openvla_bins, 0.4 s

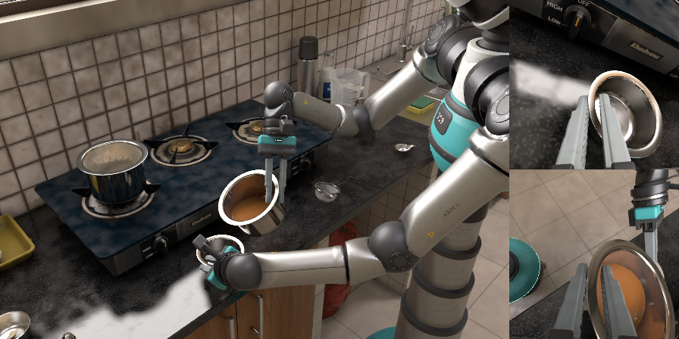R 45 64 1055, -4 100 -3, -99 -4 -10, 16. L -108 214 1074, -40 12 91, 51 -79 33, 12. Camera 804, -2 -84 -54

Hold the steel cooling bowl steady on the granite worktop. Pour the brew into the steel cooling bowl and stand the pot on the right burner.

125 136 127 144 143 100 0 128 128 128 128 128 128 26
